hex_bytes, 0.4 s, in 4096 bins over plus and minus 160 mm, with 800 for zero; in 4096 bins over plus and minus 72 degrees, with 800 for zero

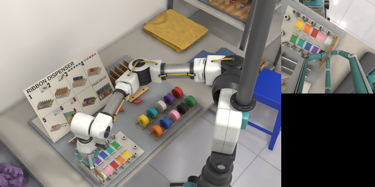R -220 1350 782, 0 100 0, -70 0 -71, 12, tips 0 -7 200, 14 6 200, -13 7 200. Base. Camera 1449, 0 75 66, 100 0 0

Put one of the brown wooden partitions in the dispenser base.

7F77FC91B7E27F680EFFF800800800800800800800800800800800800
